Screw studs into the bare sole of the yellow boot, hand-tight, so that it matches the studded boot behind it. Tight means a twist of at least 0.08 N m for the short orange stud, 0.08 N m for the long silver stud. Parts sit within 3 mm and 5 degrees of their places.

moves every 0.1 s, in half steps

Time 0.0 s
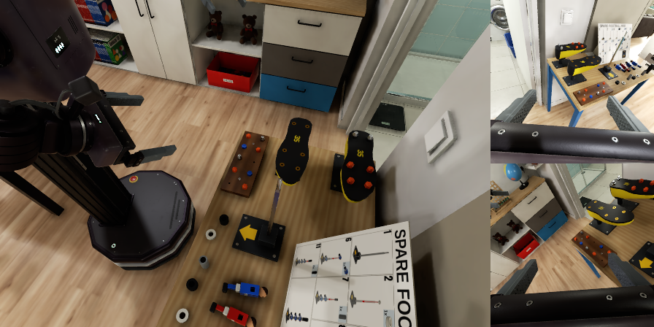C554 R460585336553556564557532425110e362583272 L490584461554544428423490437110e383581519

R498498499 L497498500
B502496496
R497500500 B509487487
B517475475
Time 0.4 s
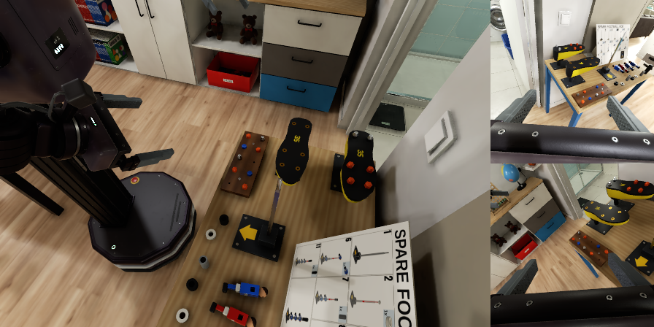C554 R460584332554556562555532423110e362583270 L493584456552543426422490439110e387580517

R504504488 B524464464
B528456456
B531452452
B530453453
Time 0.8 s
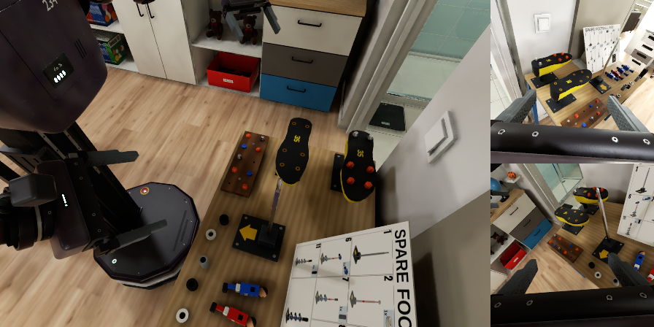C554 R464585297562556555544533416110e358583253 L514584415541544420414490450110e415580494

B527457457
L493498507 B522465465
B516476475
B508489487
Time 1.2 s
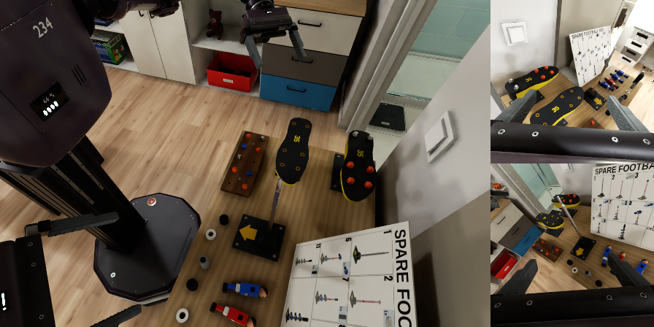C554 R463585273567556549536533413110e352584238 L524584385533544417409490459110e435581472

hold
hold
hold
hold
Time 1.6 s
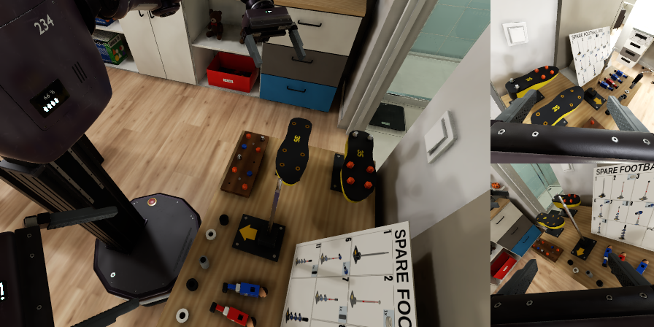C554 R462584275567556548536532412110e352584238 L524584388533543416409490459110e436581471

hold
hold
hold
hold
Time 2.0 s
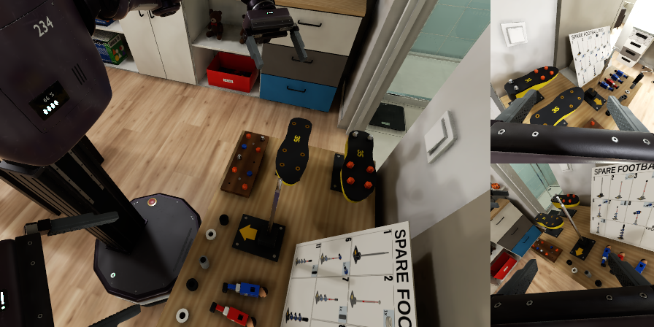C554 R463585274567556548536533412110e352583238 L524584387533544416409490459110e436580471

hold
L497500500499498502460
L495504494495490518460
L491510489492480536460
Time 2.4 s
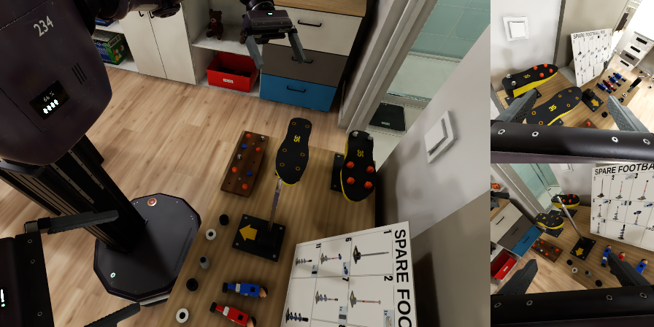C554 R463585274567556548536532412110e352583238 L524585386533545417413480454110e436581471

L484518481492464553500
L477526474495452567500
L474532467501446569460
L470538462507442563460
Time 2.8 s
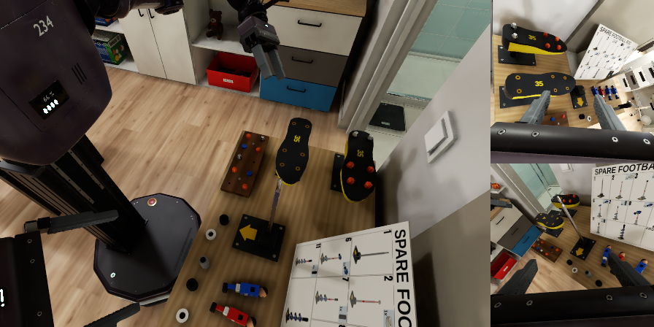C554 R463585274567556548536532412110e352583238 L519591380536561430455446429060e440579471

L471536465507444553460
L475532470506450541471e548482487
L477532474506456536500e565522462
L475530473506458533500
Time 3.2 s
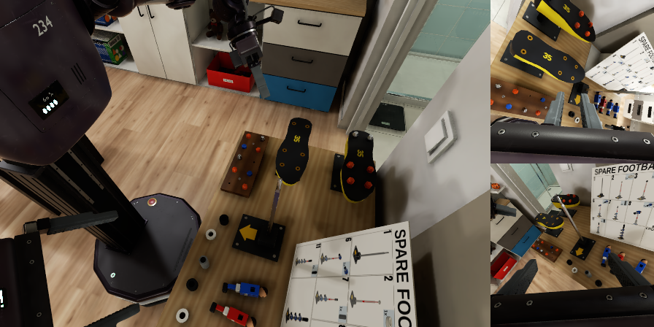C554 R463585274567556548536532412110e352583238 L514599373538576447502442418024e451574468

L478526472505460528500e568514452
L479524474506462523500e560478466
L478524475504462522500e554450474
L477524477504460522500e553438476
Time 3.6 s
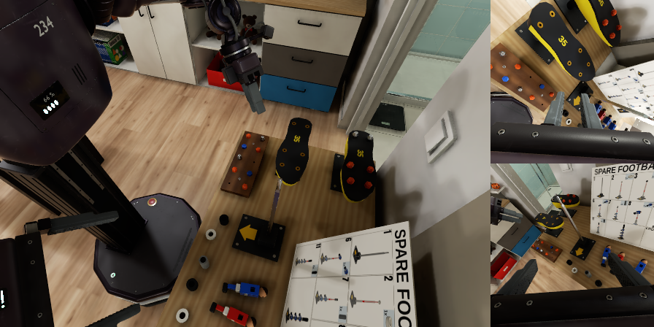C554 R463585274567556548536532412110e352584238 L510605367537585462537449422024e464571460

L477530474503454524500e558438462
L476538468502446526500e563438449
L474544467500440524500e562440436
L474554465494430525500e556450434
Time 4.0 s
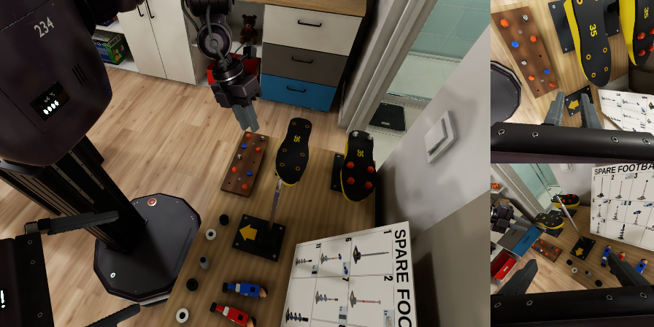C554 R463585274567556548536533412110e352584238 L505614359533591477574459447024e477557449

Re501494498 L472566463487420525500e545460432
L475574466480418525500e537470440
L480580469477418526500e524484451
L487582476482416529500e524514451
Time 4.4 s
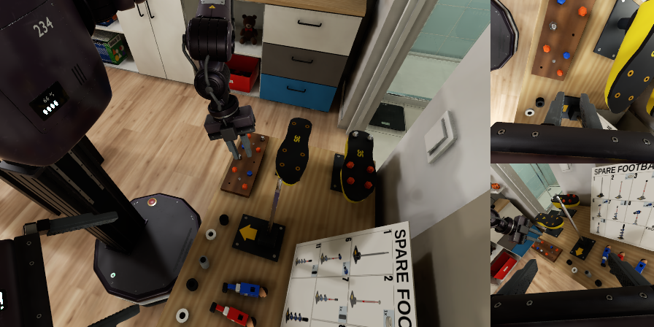C554 R462585274567556548536533412110e352584238 L501631351527595484596474508024e485550436

L493582483489416534500e519540448
L498580486496416534500e520534440
L501574491502414533500e518524439
L503562495504412529500e512526448
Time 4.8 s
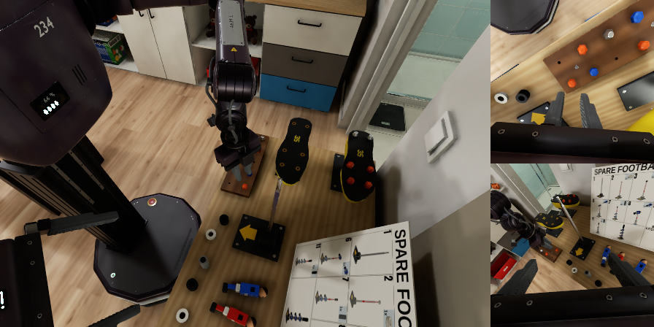C554 R463585274567556548536533412110e352584238 L501649348509599495574497567024e490557423

L506550499506414523500
L503534502506428516500
L500520503503444507500
L499508502500466503500
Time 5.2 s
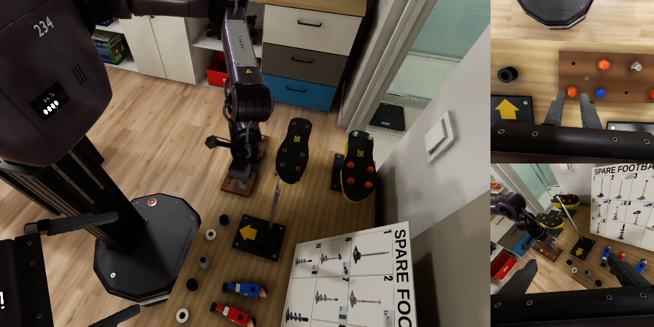C554 R463585274567556548536533412110e352583238 L502656348500600500532500595024e491563417

L499502502
hold
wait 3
L498498503
hold
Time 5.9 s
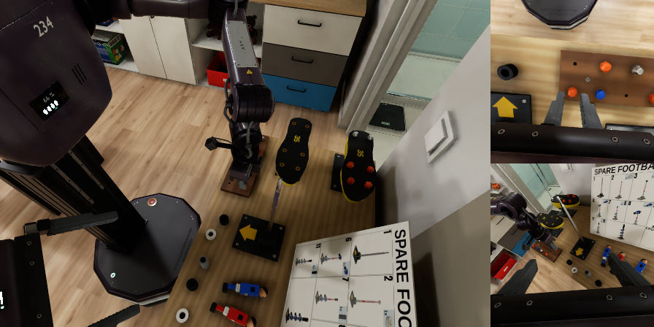C554 R463585274567556548536533412110e352583238 L502656348500600500530500595024e491564417

hold
L500506503501498498500
L500516503
L499522502498498499500
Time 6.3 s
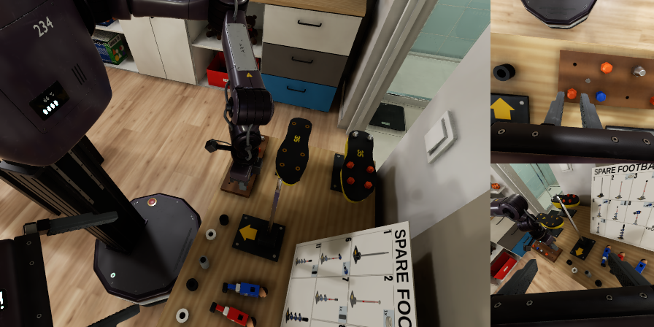C554 R463585274567556548536533412110e352583238 L502659348500600500529500596024e490565416

L499522502498498499500
L499518504
L499512502
hold
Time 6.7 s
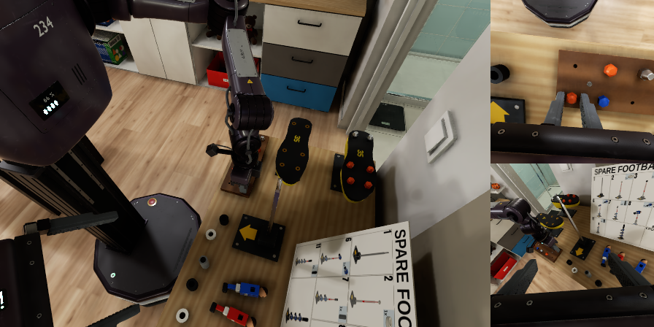C554 R463585274567556548536533412110e352583238 L502662348501600500528500596024e490567416

hold
L499498502500500500485
hold
hold
hold
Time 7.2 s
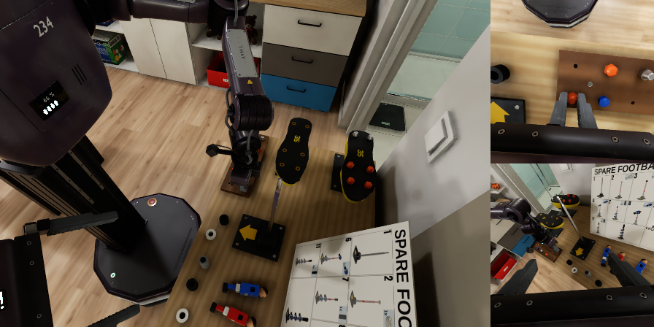C554 R463585274567556548536533412110e352583238 L502662348501600500528500596014e490567416

hold
hold
L499500502500500500494
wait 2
L498490503495500494500
L498478503491500489500
L499460502488500482500
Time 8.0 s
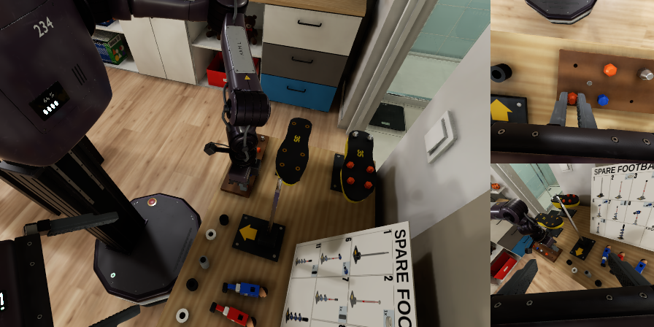C554 R463585274567556548536533412110e352583238 L502660348505600497528502596014e490566419

L499444502488500479500e496472541
L498428503487500481500e493468541
L499416502487500481500e491466540
L502408501490502483500e494458530
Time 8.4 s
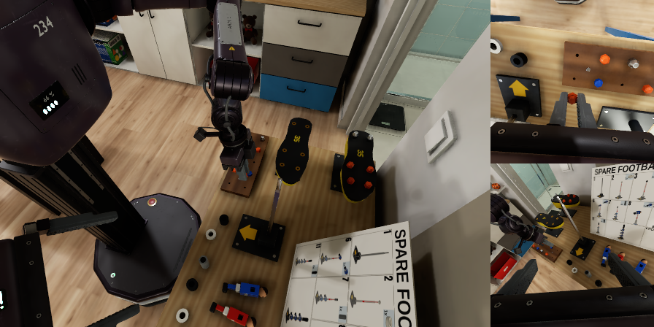C554 R463585274567556548536533412110e352583238 L502645348520597487529507595014e488560429

L509406501494502488500e496456519
Re502500497 L526412498497500493500e499442504
L544424496e500426493
L565444494505500503500e504440476
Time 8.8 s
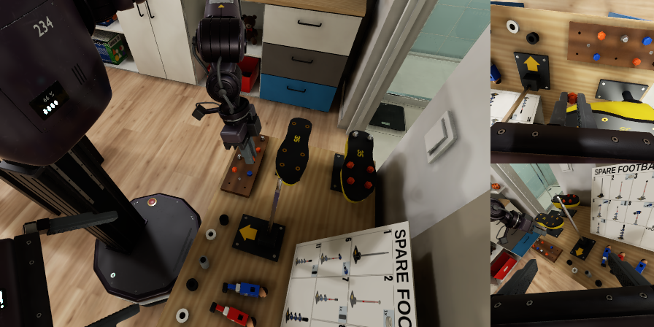C554 R463585274567556548536533412110e352584238 L508625347526595484530508595014e487546431

L581466493509500508500e510464458
L589486491511500515500e515480440
L585500493512500518500e514474424
L572504494511500520500e509464414
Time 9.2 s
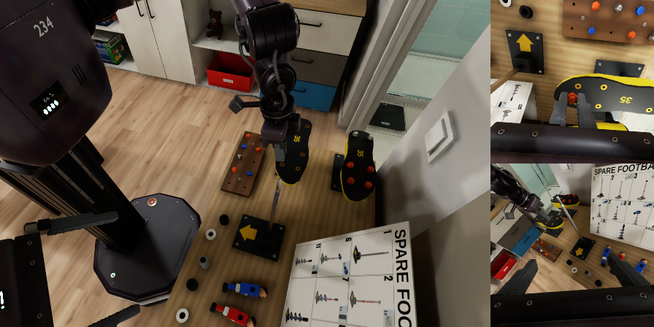C554 R463585274567556548536533412110e352584238 L527622345515599492530503595014e490539418

L558504497511500520500e505472409
L537508499510500517500e501484418
L519510501508500513500
hold
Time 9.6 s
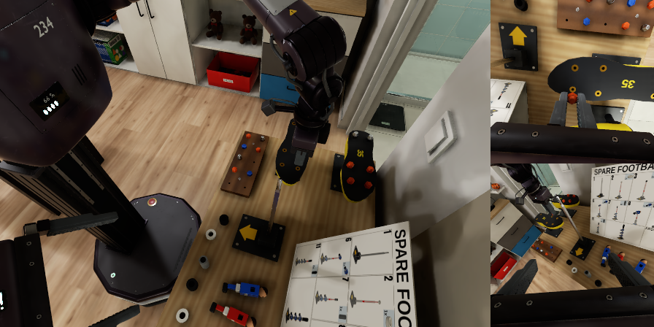C554 R463585274567556548536533412110e352584238 L536623344501600500530500595014e490535401

L499502504
L498500506500500500500
hold
hold
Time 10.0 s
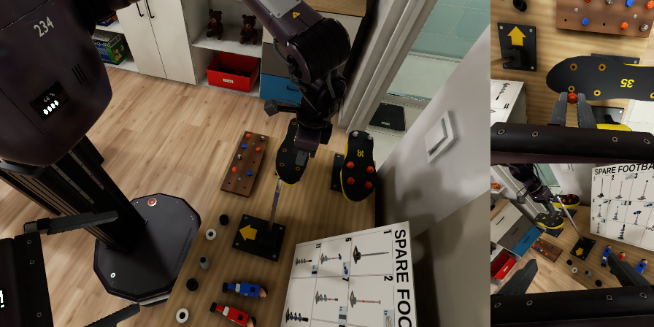C554 R463585274567556548536532412110e352584238 L536624345501600500530500595014e490535401

L497500500
hold
hold
L496500502
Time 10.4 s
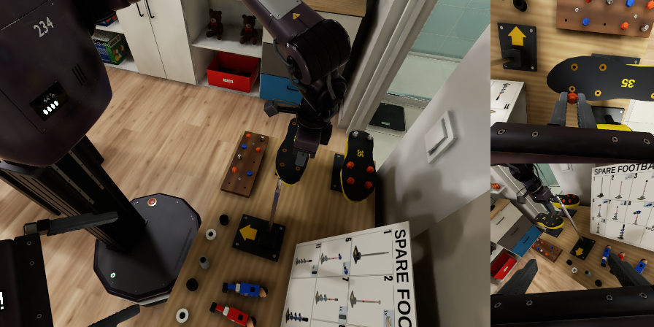C554 R463585274567556548536533412110e352584238 L536624344501600500530500595014e491535401

hold
hold
hold
L498506503
L498516503
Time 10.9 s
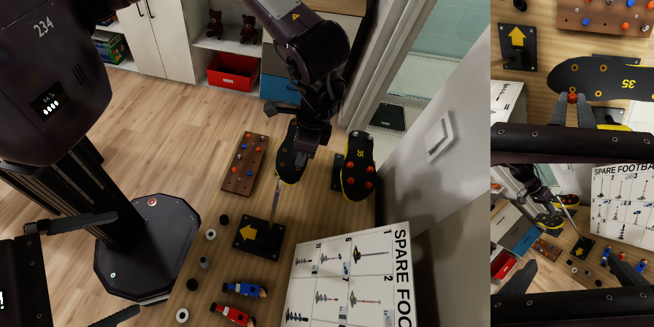C554 R463585274567556548536533412110e352584238 L536625344501600500530500595014e491536401

L500522503499500502500
L500520503
L499518502
L498514503
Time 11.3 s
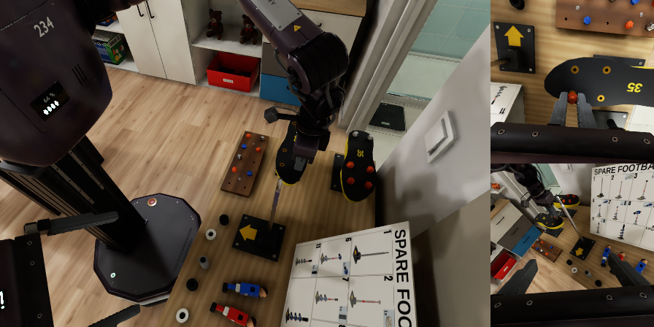C554 R463585274567556548536533412110e352584238 L536629344500600500530500595014e491539400

L498510503
L498506503500508500500
L498504503500548500500
L498502503500590500500e495478487
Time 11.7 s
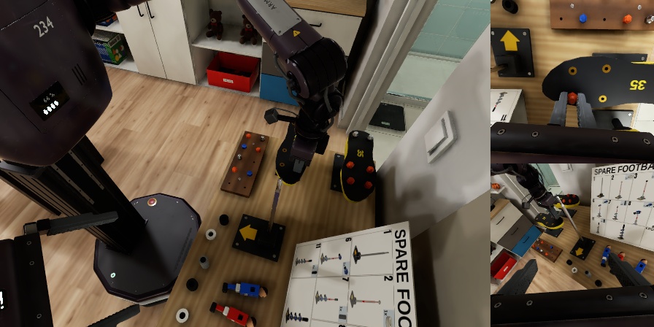C554 R463585274567556548536533412110e352584238 L536631344500600500545500590014e491539400

L498502503501608498500
L498502503501612498500
L498502503500612500500
L498502503500610500500e499500494
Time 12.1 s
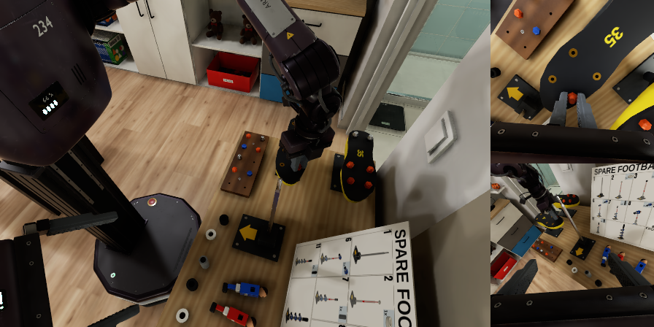C554 R462585274567556548536533412110e352583238 L536631344500600500597500526014e490533397

L498502503500610500500e501508498
L498502503500610500500e501506496
L498502503500610500500e500502493
L498500503500610500500e501504496
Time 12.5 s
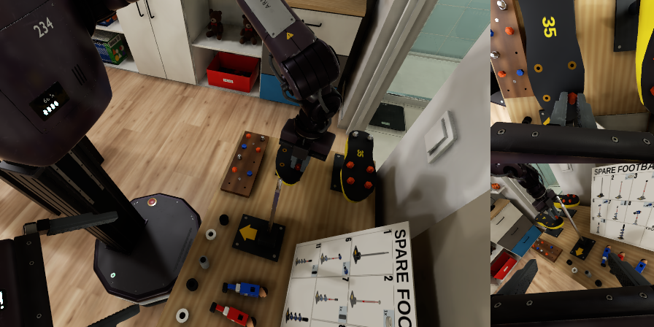C554 R462585274567556548536533412110e352584238 L536631344500600500583500445014e490533398

L498500503500612500500e502508497
L498500503500612500500
L498500503500610500500e500502497
L498500503498610499500e503510500
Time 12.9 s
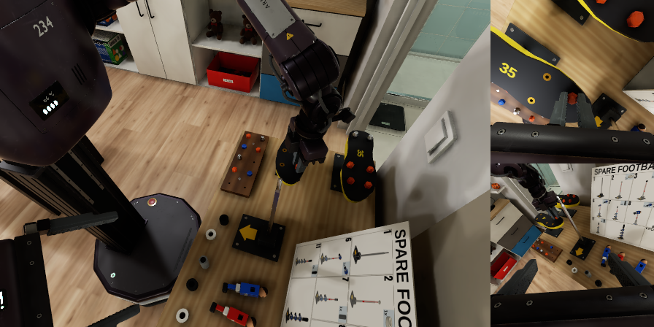C554 R463585274567556548536533412110e352584238 L536631344500600500513500401014e490533397

L498500503498610499500e501504498
L498500503500610500500e499500494
L498500503500612500500e500504493
L499500502500610500500e501506496
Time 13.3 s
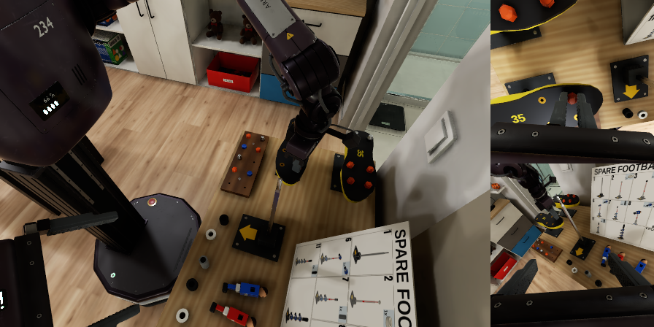C554 R463585274567556548536533412110e352584238 L536631344500600500433500426014e490533398

L499498502500610500500e501504496
L499498502500610500500e499500494
L499498502500610500500e498500499
L499496502498612499500e501502496
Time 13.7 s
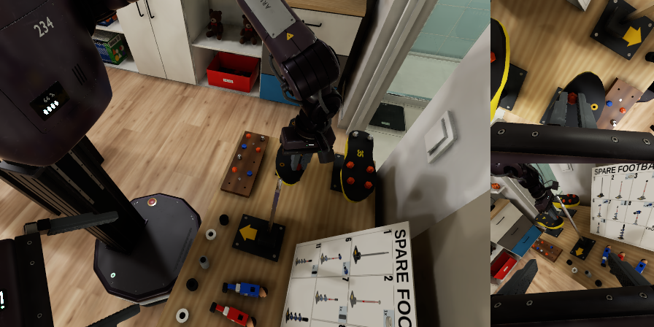C554 R463585274567556548536533412110e352584238 L536631344500600500400500501014e490533397

L499496502500612500500
L499494502500610500500
L499494502500610500500
L499492502500604500500
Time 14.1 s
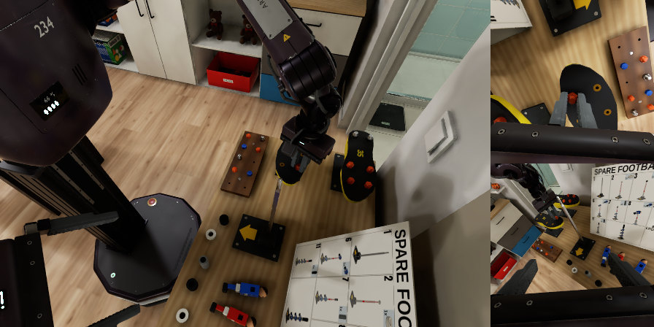C554 R463585274567556548536533412110e352584238 L536631344500600500435500576014e488529395

L498492503498564499500
hold
L498492503500502500500
hold
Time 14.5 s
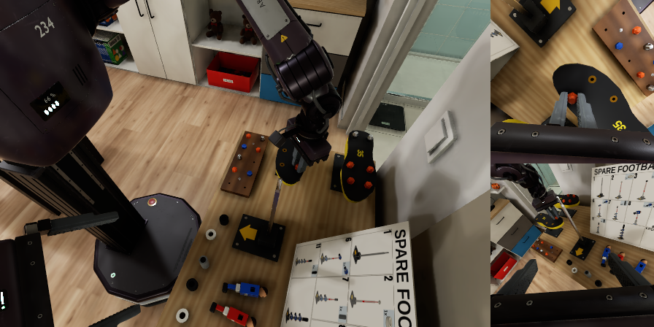C554 R463585274567556548536533412110e352584238 L536631344500600500459500591014e488527394

hold
L499492502500500500510
hold
hold
hold
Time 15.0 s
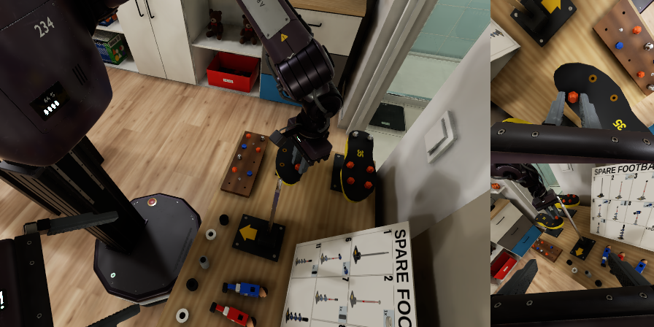C554 R463585274567556548536532412110e352584238 L537630344500600500459500591024e487527394

hold
hold
L498504503500492500500
L498506503500452500500
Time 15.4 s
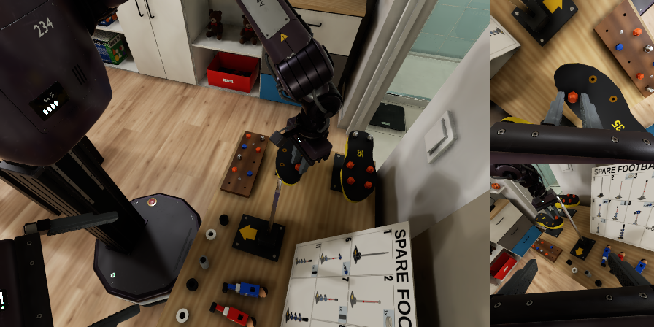C554 R463585274567556548536533412110e352584238 L537631344500600500452500588024e488527394

L498508503500408500500
L497506505500390500500
L498502503500388500500
L498500503500388500500
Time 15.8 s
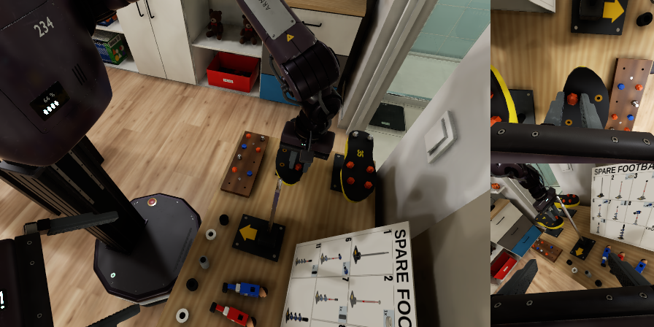C554 R463585274567556548536533412110e352584238 L536632344500600500403500524024e490534397

L498500503500388500500
L499498502500388500500
L497498500500388500500
L498500503500386500500e503520502
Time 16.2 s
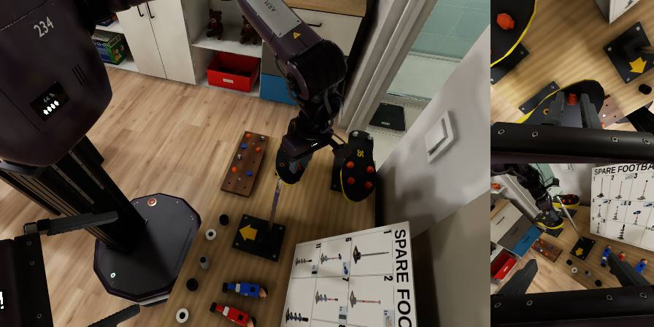C554 R463585274567556548536533412110e352584238 L536632344500600500419500441024e491540399

L498500503500386500500e502512501
L498498503500388500500e501504496
L498498503501388498500e500500497
L499498502501388498500e500504493
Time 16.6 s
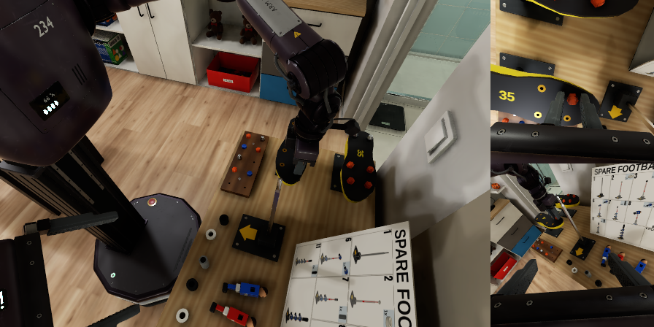C554 R463585274567556548536533412110e352584238 L536632344500600500494500400024e492541400

L499498502500388500500e499500494
L497500500500388500500e499500494
L496498502500388500500e500502493
L498498503500386500500e500502497
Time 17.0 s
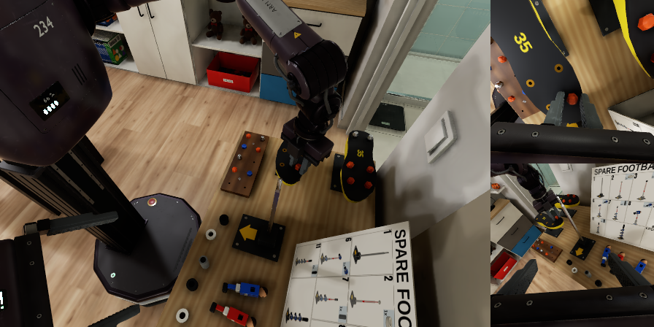C554 R463585274567556548536533412110e352584238 L536632344500600500572500431024e492541400

L498498503498386499500e501502496
L498500503498386499500e501502496
L499498502500386500500e499500494
L498498503499388502500e500502493
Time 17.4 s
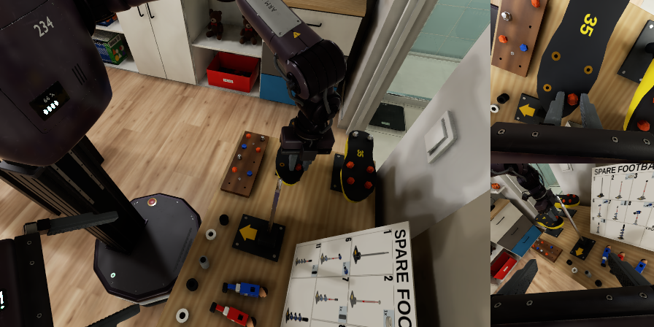C554 R463585274567556548536533412110e352584238 L536632344500600500599500511024e492541400

L498498503499388502500e501506496
L498500503500386500500e500502497
L499500502500394500485
L499498502500436500500e501506496
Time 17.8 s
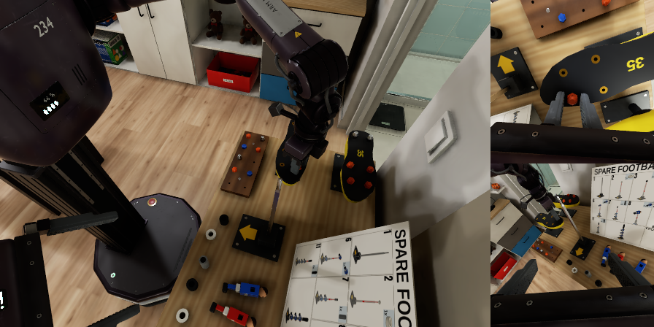C554 R463585274567556548536533412110e352584238 L536632344500600500562500579024e492542400

hold
L498498503500498500500
hold
hold
L498498503500508500494
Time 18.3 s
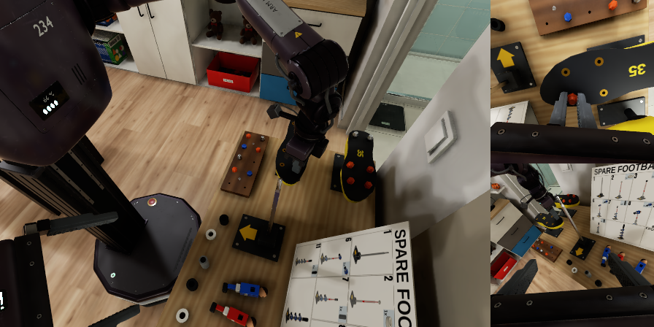C554 R463585274567556548536533412110e352583238 L536632344500600500559500581015e492541400

L498498503500548500500
L498498503500590500500
L498498503500608500500e495478487
L498498503500612500500
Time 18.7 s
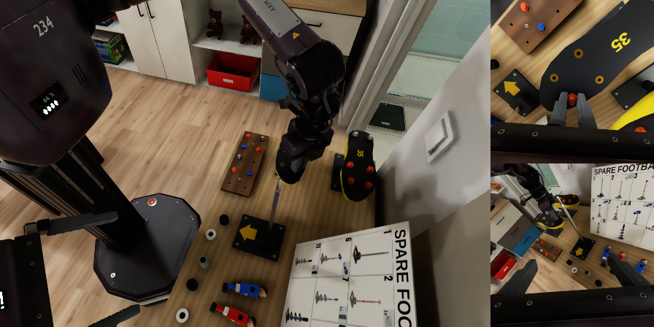C554 R463585274567556548536533412110e352584238 L536632344500600500593500536014e491538399

L498498503500612500500
L498498503498612499500
L498498503498612499500e497488491
L498498503501612498500e500502493
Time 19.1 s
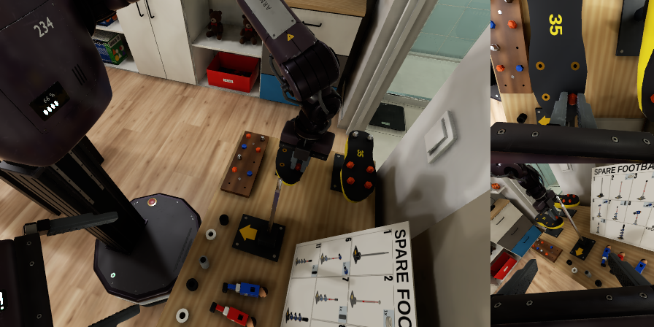C554 R463585274567556548536533412110e352584238 L536632344500600500588500452014e490534398

L498498503501610498500
L498498503500610500500e501504496
L498498503500612500500e502510497
L498498503500612500500e501504496
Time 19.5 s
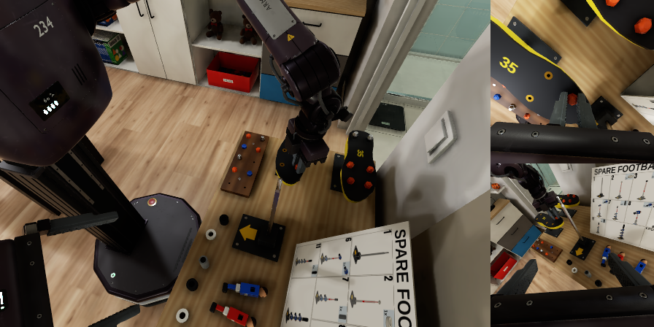C554 R463585274567556548536533412110e352584238 L536632344500600500521500402014e490534398

L498498503500612500500e499500494
L498498503500612500500e501506496
L498498503500612500500e501504496
L498498503500612500500e499498494
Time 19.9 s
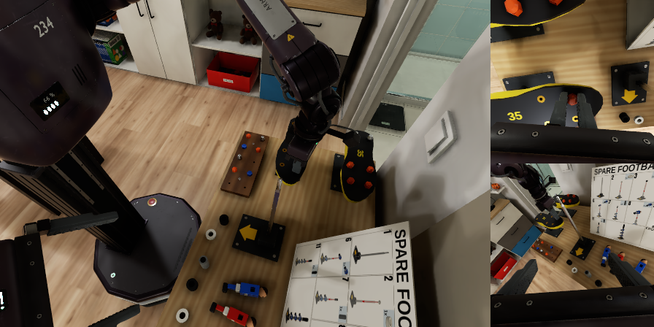C554 R463585274567556548536533412110e352584238 L536632344500600500439500420014e490534398

L498498503500612500500e499500494
L498498503500612500500e501506496
L498498503500612500500e501504496
L498498503500612500500e501504496
